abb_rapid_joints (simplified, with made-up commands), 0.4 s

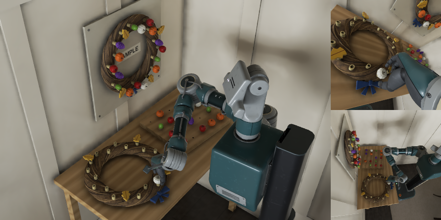R joints 84 17 -114 127 48 -105 145, 386 -2 89, 2 -1 -100, 86 -51 2, 33, tips 15 14 124, 15 80 126, 6 44 70, -10 41 62, -22 40 55. Torso joints 655. Base. Camera -247 903 1317, 43 -65 -62, -83 -56 0
MoveAbsJ [84.3,16.7,-113.5,126.6,47.9,-105.3,144.9], v10, fine, tool0;
g_MoveTo 32.9;
Set_thumb [15.2,14.0,124.4];
Set_index [14.9,80.1,125.6];
Set_middle [6.5,43.6,69.6];
Set_ring [-10.3,40.9,61.5];
Set_little [-22.0,40.1,55.5];
Set_torso [654.7];
Set_base [0.0,0.0,0.0];

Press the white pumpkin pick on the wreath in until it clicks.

MoveAbsJ [85.4,12.3,-113.7,128.3,51.6,-107.8,150.1], v80, fine, tool0;
g_MoveTo 33.7;
Set_thumb [15.3,13.0,124.4];
Set_middle [6.5,43.7,73.6];
Set_ring [-10.3,41.0,64.5];
Set_little [-21.5,40.1,58.1];
Set_torso [655.5];
Set_base [0.0,-0.2,0.0];
